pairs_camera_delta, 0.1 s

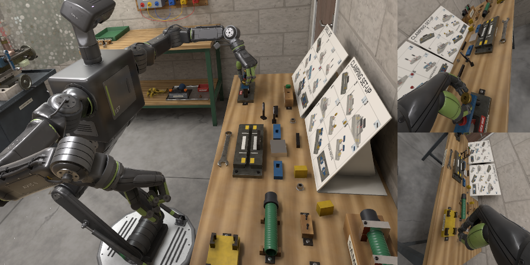R -89 178 671, 37 90 23, 68 -43 59, 0, tips 14 37 123, 19 48 125, 6 44 68, -10 41 60, -22 40 55. L 215 -239 1432, 10 83 54, -55 -41 73, 27, tips 16 -26 124, 24 -68 125, 6 -68 125, -9 -41 57, -22 -40 51. Base. Camera 703, -12 -83 -54

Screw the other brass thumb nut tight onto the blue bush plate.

R: position x=-2 y=+0 z=+0 thumb thumb_x=+1 thumb_y=+3 thumb_z=-1 index index_x=+0 index_y=+3 index_z=+0 middle middle_x=+0 middle_y=+0 middle_z=+0 ring ring_x=+0 ring_y=+0 ring_z=+0 little little_x=+1 little_y=+0 little_z=+1 | L: position x=-2 y=-1 z=-1 rotation rx=-2.2 ry=-17.3 rz=-11.8 grip=-2 thumb thumb_x=+0 thumb_y=-1 thumb_z=+0 index index_x=+0 index_y=+2 index_z=+0 middle middle_x=+0 middle_y=+1 middle_z=+0 little little_x=+1 little_y=+0 little_z=+0 | base forward=+0 left=+0 turn_left=+0.0
